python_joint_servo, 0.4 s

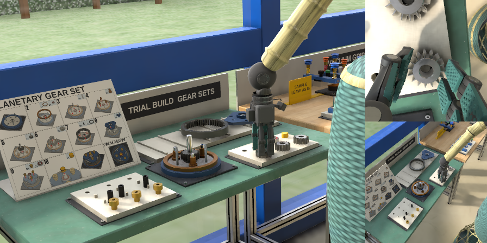R joints 155 29 3 128 -51 -37 -11, 566 -329 49, 0 0 -100, -72 70 0, 48. Torso joints 559. Camera -224 1076 615, 59 -75 -28, -79 -61 -6
arm.servo_j([2.700, 0.515, 0.050, 2.230, -0.897, -0.640, -0.199])
arm.gripper.move(0.048)
torso.move(0.559)

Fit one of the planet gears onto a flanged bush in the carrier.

arm.servo_j([2.726, 0.522, 0.072, 2.217, -0.870, -0.688, -0.230])
arm.gripper.move(0.038)
